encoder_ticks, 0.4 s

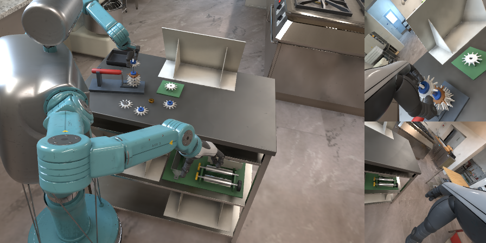R joints 40 120 -39 128 91 -38 28, 386 -442 197, 0 0 -100, 100 0 0, 96, tips 15 -12 123, 21 106 124, 4 106 125. L joints 120 54 -117 131 63 -94 126, 443 281 141, 2 -5 -100, -66 -75 2, 24, tips 16 -20 107, 16 -74 107, 6 -44 63. Torso joints 295. Base. Camera 2 -919 904, 40 64 -66, 88 -46 9
2499,3408,1603,3502,3082,1616,2364,96,15,-12,123,21,106,124,4,106,125,3418,2667,714,3544,2769,983,3481,24,16,-20,107,16,-74,107,6,-44,63,295,0,0,2048

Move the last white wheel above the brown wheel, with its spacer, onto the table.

2498,3407,1602,3502,3081,1616,2365,96,15,-12,123,21,106,124,4,106,125,3483,2656,768,3525,2863,917,3421,9,17,-30,104,18,-64,104,6,-44,63,295,0,0,2048
